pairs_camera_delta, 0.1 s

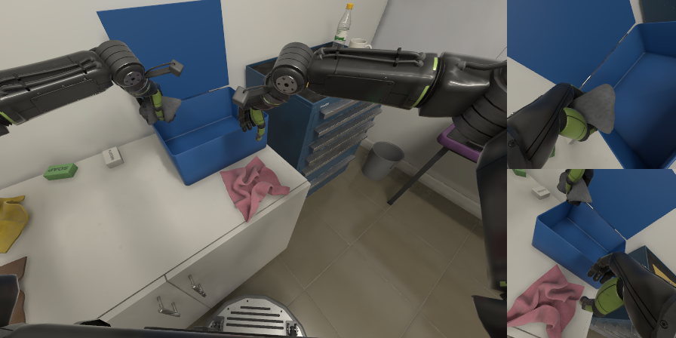R -4 -104 535, 1 66 76, -60 -60 53, 39, tips 15 20 124, 21 75 125, 4 74 125, -13 75 121, -27 77 110. L -286 -169 599, -2 62 78, 30 75 -59, 10, tips 14 -37 123, 21 -62 124, 4 -62 124, -13 -60 122, -28 -61 109. Base. Head 3 49. Camera 573, 0 -66 -75

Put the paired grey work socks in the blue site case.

R: position x=+0 y=+0 z=+0 grip=-1 thumb thumb_x=+0 thumb_y=+0 thumb_z=+0 index index_x=+0 index_y=+0 index_z=+0 middle middle_x=+0 middle_y=+0 middle_z=+0 ring ring_x=+0 ring_y=+0 ring_z=+0 little little_x=+0 little_y=-1 little_z=+0 | L: position x=+5 y=-24 z=+27 rotation rx=+0.4 ry=-4.6 rz=-5.3 grip=-10 thumb thumb_x=+4 thumb_y=-14 thumb_z=-5 index index_x=+0 index_y=+9 index_z=-3 middle middle_x=+0 middle_y=+3 middle_z=-1 ring ring_x=+0 ring_y=+2 ring_z=-1 little little_x=+0 little_y=-1 little_z=+0 | base forward=+0 left=+0 turn_left=+0.0 | head pan=-0.1 tilt=+0.0
